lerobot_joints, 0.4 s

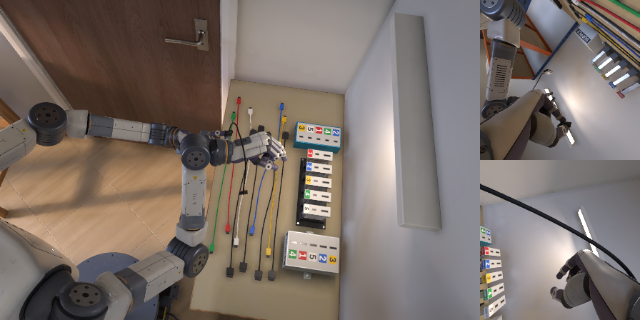R joints 40 14 -11 109 -46 -91 -2, 600 -407 1137, 10 -80 -59, 80 -29 53, 8, tips 15 30 124, 15 63 125, 7 43 74, -10 40 66, -22 39 60. L joints 70 0 -106 51 -126 -50 118, 648 -216 1005, 74 -61 27, 67 72 -18, 0, tips 15 -35 124, 17 -52 126, 7 -45 63, -10 -43 56, -22 -42 51. Torso joints 702. Base. Camera 207 -480 2000, 37 17 -91, 50 -86 4
{"right_j1.pos": 39.7, "right_j2.pos": 14.3, "right_j3.pos": -10.7, "right_j4.pos": 108.5, "right_j5.pos": -46.1, "right_j6.pos": -91.0, "right_j7.pos": -1.7, "right_grip.pos": 8, "right_thumb_x.pos": 15.4, "right_thumb_y.pos": 30.2, "right_thumb_z.pos": 124.5, "right_index_x.pos": 15.2, "right_index_y.pos": 63.0, "right_index_z.pos": 125.3, "right_middle_x.pos": 6.5, "right_middle_y.pos": 43.1, "right_middle_z.pos": 73.9, "right_ring_x.pos": -10.0, "right_ring_y.pos": 40.3, "right_ring_z.pos": 65.8, "right_little_x.pos": -21.5, "right_little_y.pos": 39.0, "right_little_z.pos": 59.8, "left_j1.pos": 70.4, "left_j2.pos": 0.4, "left_j3.pos": -106.3, "left_j4.pos": 51.0, "left_j5.pos": -125.8, "left_j6.pos": -49.7, "left_j7.pos": 117.6, "left_grip.pos": 0, "left_thumb_x.pos": 14.6, "left_thumb_y.pos": -34.6, "left_thumb_z.pos": 123.7, "left_index_x.pos": 17.1, "left_index_y.pos": -52.2, "left_index_z.pos": 125.7, "left_middle_x.pos": 6.5, "left_middle_y.pos": -44.8, "left_middle_z.pos": 63.1, "left_ring_x.pos": -9.9, "left_ring_y.pos": -43.2, "left_ring_z.pos": 55.6, "left_little_x.pos": -21.8, "left_little_y.pos": -41.6, "left_little_z.pos": 51.0, "t1.pos": 701.7, "forward.pos": 0.0, "left.pos": 0.0, "turn_left.pos": 0.0}

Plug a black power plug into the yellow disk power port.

{"right_j1.pos": 34.1, "right_j2.pos": 14.7, "right_j3.pos": -10.2, "right_j4.pos": 114.8, "right_j5.pos": -44.9, "right_j6.pos": -91.2, "right_j7.pos": -2.3, "right_grip.pos": 8, "right_thumb_x.pos": 15.2, "right_thumb_y.pos": 30.2, "right_thumb_z.pos": 124.4, "right_index_x.pos": 15.7, "right_index_y.pos": 62.6, "right_index_z.pos": 124.9, "right_middle_x.pos": 6.5, "right_middle_y.pos": 43.7, "right_middle_z.pos": 73.5, "right_ring_x.pos": -10.0, "right_ring_y.pos": 40.1, "right_ring_z.pos": 65.9, "right_little_x.pos": -21.3, "right_little_y.pos": 39.0, "right_little_z.pos": 60.0, "left_j1.pos": 78.3, "left_j2.pos": 6.5, "left_j3.pos": -109.6, "left_j4.pos": 58.3, "left_j5.pos": -124.1, "left_j6.pos": -50.2, "left_j7.pos": 137.6, "left_grip.pos": 0, "left_thumb_x.pos": 19.0, "left_thumb_y.pos": -55.6, "left_thumb_z.pos": 115.6, "left_index_x.pos": 20.5, "left_index_y.pos": -30.5, "left_index_z.pos": 115.5, "left_middle_x.pos": 6.5, "left_middle_y.pos": -44.8, "left_middle_z.pos": 63.0, "left_ring_x.pos": -10.3, "left_ring_y.pos": -42.7, "left_ring_z.pos": 55.6, "left_little_x.pos": -21.4, "left_little_y.pos": -41.5, "left_little_z.pos": 51.0, "t1.pos": 701.7, "forward.pos": 0.0, "left.pos": 0.0, "turn_left.pos": 0.0}
